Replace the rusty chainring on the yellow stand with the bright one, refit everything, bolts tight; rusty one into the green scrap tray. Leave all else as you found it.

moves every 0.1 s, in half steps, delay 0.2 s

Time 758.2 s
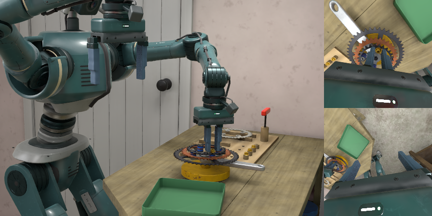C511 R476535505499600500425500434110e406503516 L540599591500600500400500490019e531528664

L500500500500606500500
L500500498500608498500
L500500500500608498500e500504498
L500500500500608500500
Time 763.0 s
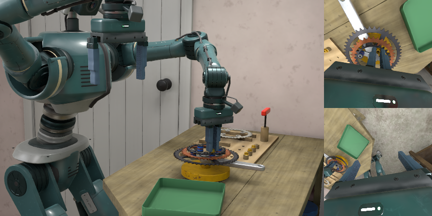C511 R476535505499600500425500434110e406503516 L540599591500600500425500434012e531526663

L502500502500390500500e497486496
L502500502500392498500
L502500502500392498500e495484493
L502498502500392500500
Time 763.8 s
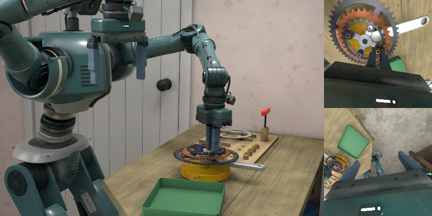C511 R476535505499600500425500434110e406503516 L540599591500600499572499430012e528520661

L502498502500436498500
L502500502500464498500
L500500502500486500500
hold
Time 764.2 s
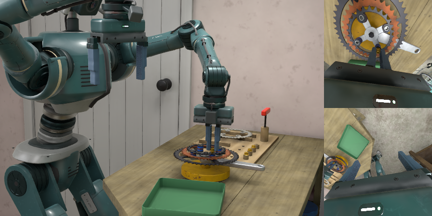C511 R476535505499600500425500434110e406503516 L540599591500600499596499474012e527517660

hold
L500492502
L500482502
L502474502502502500500
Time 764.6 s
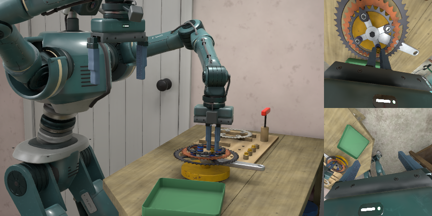C511 R476535505499600500425500434110e406503516 L540598591500600499597500475012e527517660

L503472504502508500500
L513480520500522500500
L525488538500542500500
L539494558500564500500e517500555
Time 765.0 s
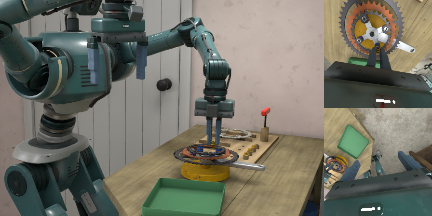C511 R476535505499600500425500434110e406503516 L541593593500600500594500467012e527515663

L549498573500580500500e519504569
L557500584500594500500e520512579
L562500593502604500500e517520583
L562500595502606500500e511520582
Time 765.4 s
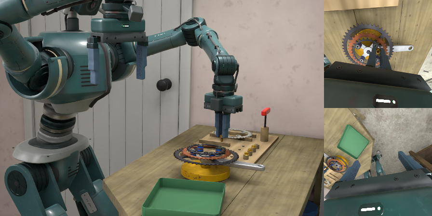C511 R476535505500600500425500434110e406503516 L551592609501600500561499421012e532516678

L564500595502606500500e506518577
L564500593500608500500e500516573
L564500593500608502500e497518566
L562500593502604500500e496522558
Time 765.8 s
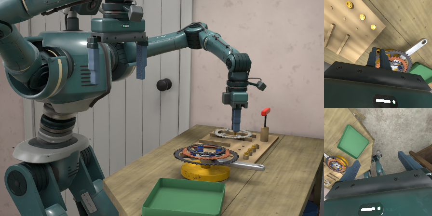C511 R476535505500600500425500434110e406503516 L564592627501600500495500400012e533519691

L561500591502602498500e495518550
L561500589500604500500e494518544
L559502589500602500500e495520538
L550516577500586500500e496520528
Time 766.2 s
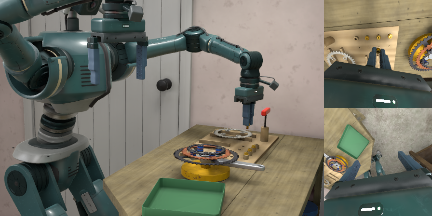C511 R476535505500600500425500434110e406503516 L579592650500600500419500441012e532525707

L540532560500568500500e498520516
L527550538502546498500
L516562518500526498500
L505554507500512500500
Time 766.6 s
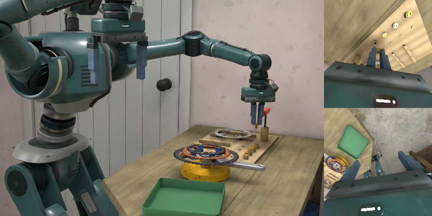C511 R476535505499600500425500434110e406503516 L587599664500600501401500489012e532530711

L502536502
L500516498
hold
hold
